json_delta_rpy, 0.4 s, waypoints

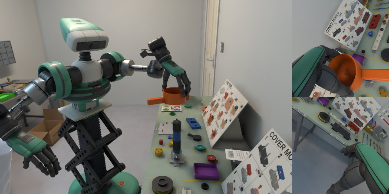R 410 -480 197, 0 1 -100, 88 47 0, 96, tips 15 -12 123, 21 106 124, 4 106 125, -13 107 122, -28 104 102. L 607 34 345, 0 0 -100, -99 12 0, 96, tips 15 9 124, 21 -104 125, 4 -101 126, -12 -99 122, -27 -98 106. Base. Camera 1037 -684 621, -60 73 -33, 78 62 -5

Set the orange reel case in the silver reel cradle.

{"right": {"position": {"x": -0.2, "y": 0.7, "z": 0.6}, "rotation": {"roll": -0.1, "pitch": 0.0, "yaw": 0.0}}, "left": {"position": {"x": -41.6, "y": 55.9, "z": -11.6}, "rotation": {"roll": -0.4, "pitch": 0.4, "yaw": -26.8}, "grip": 0.85, "thumb": {"thumb_x": 0.5, "thumb_y": -32.5, "thumb_z": 3.0}, "index": {"index_x": -0.5, "index_y": 18.8, "index_z": 4.6}, "middle": {"middle_x": 1.0, "middle_y": 13.4, "middle_z": 0.6}, "ring": {"ring_x": 0.0, "ring_y": 0.2, "ring_z": 0.0}, "little": {"little_x": -0.3, "little_y": -1.6, "little_z": -0.3}}, "base": {"forward": 0.0, "left": 0.2, "turn_left": 0.0}}
